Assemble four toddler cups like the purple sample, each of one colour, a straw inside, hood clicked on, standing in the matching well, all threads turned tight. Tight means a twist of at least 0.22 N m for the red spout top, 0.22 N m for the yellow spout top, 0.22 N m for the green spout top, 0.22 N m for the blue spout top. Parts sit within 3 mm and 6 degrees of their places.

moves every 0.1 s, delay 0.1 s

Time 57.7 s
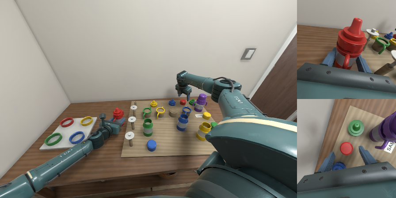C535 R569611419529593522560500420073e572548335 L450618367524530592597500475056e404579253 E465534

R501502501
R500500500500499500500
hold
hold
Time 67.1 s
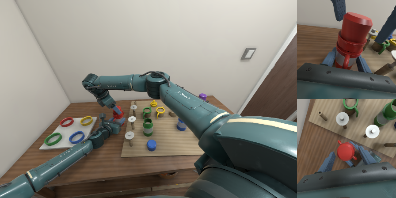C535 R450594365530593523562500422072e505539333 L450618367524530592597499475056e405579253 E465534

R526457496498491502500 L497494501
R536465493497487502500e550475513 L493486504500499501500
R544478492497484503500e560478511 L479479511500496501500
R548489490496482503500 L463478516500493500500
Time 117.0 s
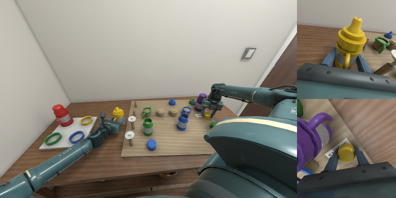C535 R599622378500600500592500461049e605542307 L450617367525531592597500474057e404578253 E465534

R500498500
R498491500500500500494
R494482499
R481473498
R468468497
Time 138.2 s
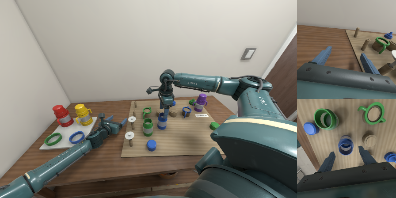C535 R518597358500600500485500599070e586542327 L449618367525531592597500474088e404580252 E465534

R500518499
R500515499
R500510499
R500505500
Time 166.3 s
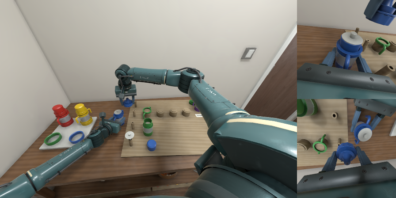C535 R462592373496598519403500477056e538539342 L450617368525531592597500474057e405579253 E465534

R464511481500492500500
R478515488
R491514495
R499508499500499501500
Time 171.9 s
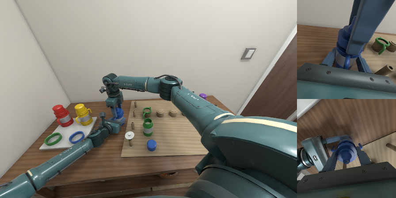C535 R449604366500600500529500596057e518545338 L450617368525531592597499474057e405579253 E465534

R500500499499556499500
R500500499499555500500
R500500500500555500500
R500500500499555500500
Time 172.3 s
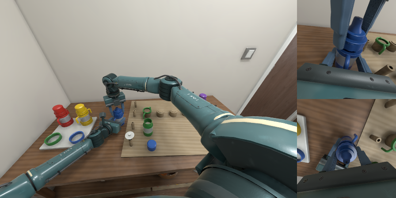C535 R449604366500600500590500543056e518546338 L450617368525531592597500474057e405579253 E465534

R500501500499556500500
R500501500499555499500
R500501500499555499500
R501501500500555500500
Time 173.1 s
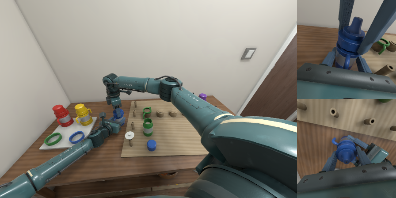C535 R449604366500600500535500406056e518547338 L450617368525531592597500474057e405579253 E465534

R500500500500521500500
hold
hold
hold
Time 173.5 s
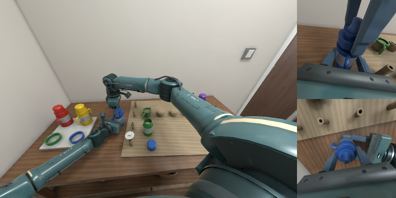C535 R449604366500600500507500400056e518547338 L450617368525531592597500474057e405579253 E465534

R500500500499500500512
R500499499
hold
R500499500500496500500
R500500501501478500500
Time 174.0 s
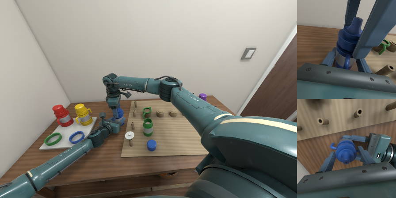C535 R449604366500600499507499400068e518547338 L450617368525531592597500474057e405579253 E465534

R500501500501459500500
R500501500500449500500
R500500500500448500500
R500500500501448500500
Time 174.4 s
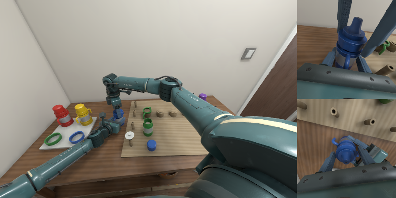C535 R449604366500600500555500417068e518547338 L450617368525531592597500474057e405579253 E465534

R500500500501448500500
R500500500500448500500
R500500500500448500500
R500500500501447500500
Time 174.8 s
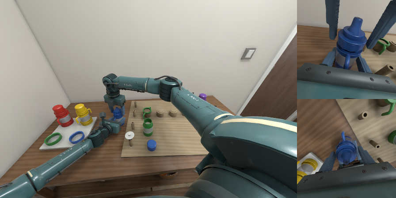C535 R449604366500600500598500480068e518546338 L450617368525531592597500474057e405579253 E465534

R500500500501447500500
R500500500500448500500
R500500500500448500500
R500500500500447500500
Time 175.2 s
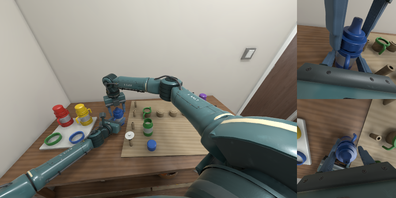C535 R449604366500600500584500555068e518546338 L450617368525531592597500474057e405579253 E465534

R500500500500447500500
R500500500500448501500
R500500500501448501500
R500500500501448500500
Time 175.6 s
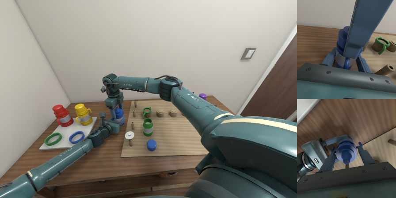C535 R449604366500600500520500598068e519546338 L450617368525531592597500474057e405579253 E465534

R500500500500448500500
R500500500500448500500
R500500500501448500500
R500500500501447500500
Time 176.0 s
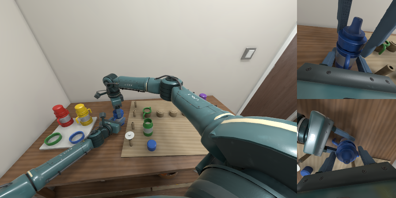C535 R449604366499600500445500584068e519546339 L450617368525531592597500474057e405579253 E465534

R500500500500448500500
R500500500500448500500
R500500500500451500500
R500500500500469500500
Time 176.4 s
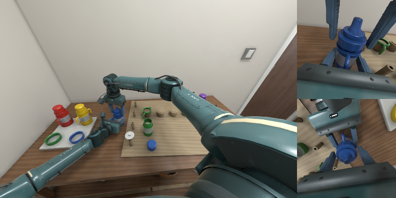C535 R449604366499600500402499520068e519546339 L450617368525531592597500474057e405579253 E465534

hold
hold
hold
R500500500500500500460
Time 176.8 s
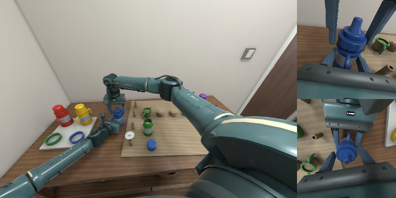C535 R449604366499600500400499493068e519546338 L450617368525531592597500474057e405579253 E465534

R500500500500500500460
R500500500500500500460
R500500500500500500460
R500500500500500500490
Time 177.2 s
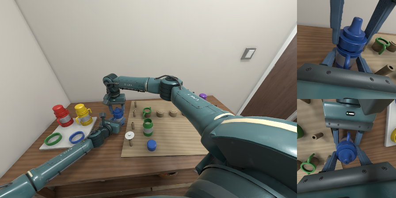C535 R449604366499600500400499493057e519546338 L450617368525531592597500474057e405579253 E465534

R500500500500500500490
R500500500500512500490
R500500500500534500500
R500500500499549500500
R500500500499553500500
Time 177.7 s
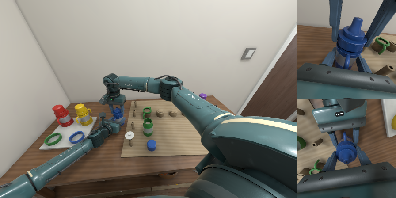C535 R449604366499600500403499525056e519546338 L450617368525531592597500474057e405579253 E465534

R500500500499553499500
R500500500499553499500
R500500500499554500500
R501500499499553500500
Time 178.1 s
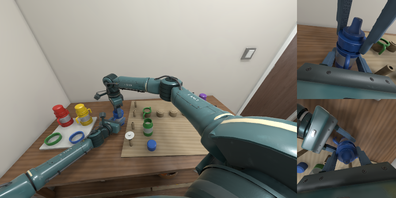C535 R449604366499600500451500587056e519546338 L450617368525531592597499474057e405579253 E465534

R501500499499554500500
R500500499499554499500e500497499
R500500500498554500500
R500500500498553500500
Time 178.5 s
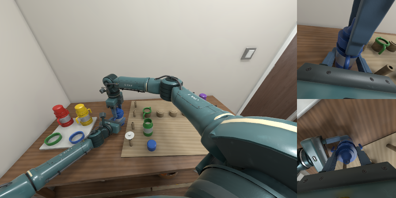C535 R449605366499600501529499596056e519546339 L450618368525531592597500474057e405579253 E465534

R500500499498554500500
R500500499499554500500
R500500499499553500500
R500500499498553500500
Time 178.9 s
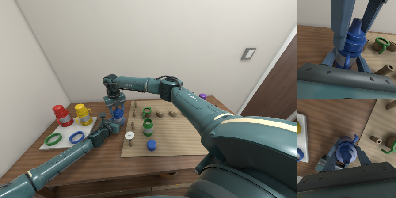C535 R449605366500600501589500546056e519546338 L450617368525531592597500474057e405579253 E465534

R500500499498554500500
R500500499499554500500
R500500499499554500500
R500500500499554501500
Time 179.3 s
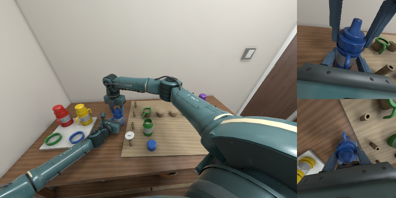C535 R449605366500600500595500468056e518547338 L450617368525531592597500474057e405579253 E465534

R500500500499554501500
R500500500499553500500
R499501500499544500500
R500500500500528500500
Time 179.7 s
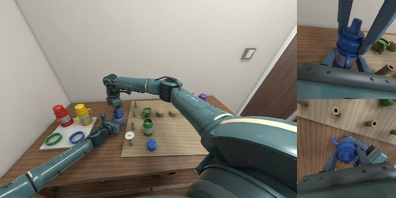C535 R449605366500600499544500410056e518547338 L450617368525531592597500474057e405580253 E465534

R500500500500513501500
R500500500500505501500
hold
hold
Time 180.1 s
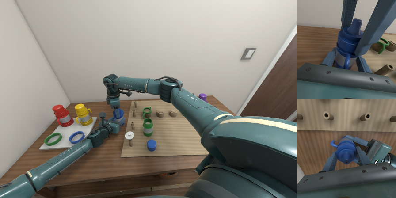C535 R449605366499600500528500404056e519547338 L450617368526531592596500473057e405579253 E465534

R500500500500502500516
R500499500
hold
R500498500
R500491500
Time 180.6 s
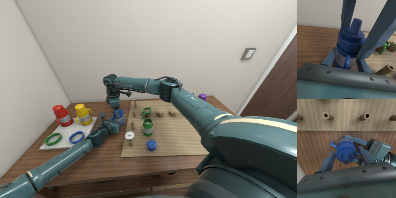C535 R449605366500600499527500404073e519547338 L450617368525531592597500474057e405580253 E465534

R501482499500499500500
R506468495500497500500
R513459490500494500500
R522463482500489500500
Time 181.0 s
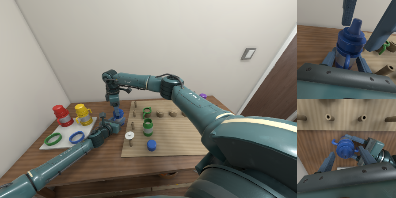C535 R450597365500600499528500404072e520544339 L450617368525531592597500474057e405580253 E465534

R529474475500485500500
R533487473500483500500e539494505
R534497472500482500500e540496502
R535505471500482500500e538502501
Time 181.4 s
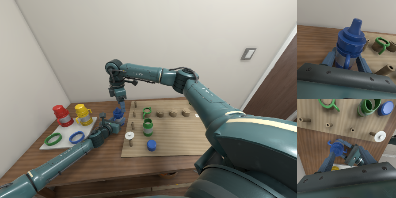C535 R461585356499600500547501412072e535539341 L450618368525531592597500474057e406580252 E465534

R535509471500482499500e536506498
R535512471499482499500
R535516470499482499500
R535518471499482500500
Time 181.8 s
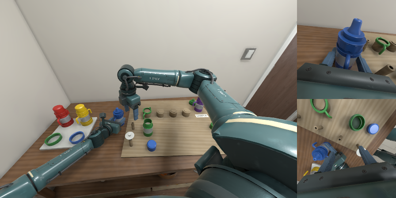C535 R476588343500600500569501428072e551540341 L450618368525531592597500474057e405580253 E465534

R535521471500483500500
R533525472500483499500
R531529474500484499500
R526534479500487500500
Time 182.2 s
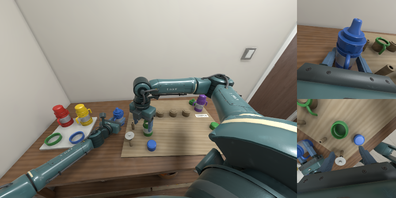C535 R491597330500600500586501448072e566544337 L450618368525531592597500474057e405580253 E465534

R519535485499491500500
R510528491499495499500
R504519496
R501509499500499500500
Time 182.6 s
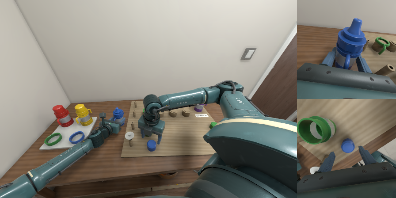C535 R500611323500600500592500461072e574549334 L450618368525531592597500474057e405580253 E465534

hold
hold
hold
R500505500
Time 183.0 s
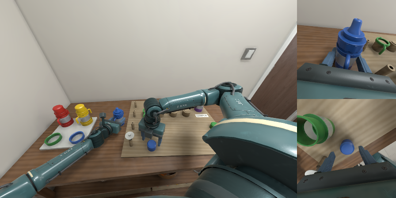C535 R500613323500600500593500462072e574550333 L450618368525531592597500474057e405580253 E465534

R500512500
R501517500e499504500
R501519500e499504500
R501516500e499503500
